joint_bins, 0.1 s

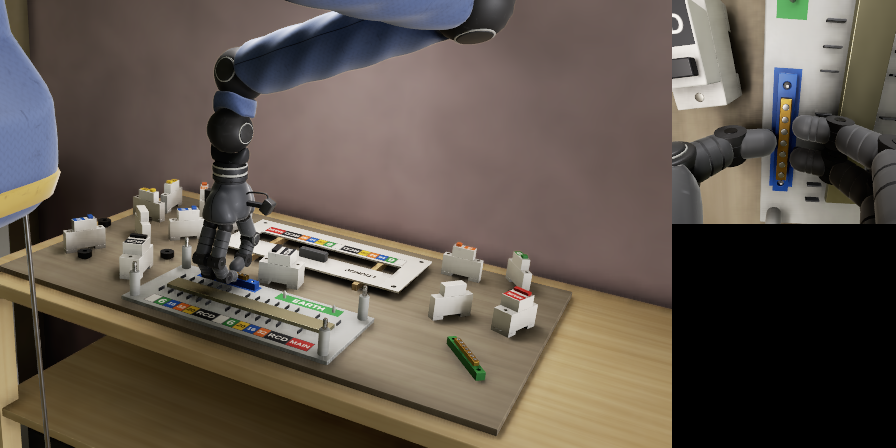R joints 83 36 -112 115 -70 -17 -8, 604 -166 32, 1 -3 -100, -100 9 -1, 12, tips 0 -18 159, 15 16 161, -15 16 160. Torso joints 868. Base. Camera -533 -772 598, 89 32 -33, 37 -93 8

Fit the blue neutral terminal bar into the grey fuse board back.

128 128 128 128 128 128 128 37 128 127 128 128 129 128 128 128 128 128 128 128 128
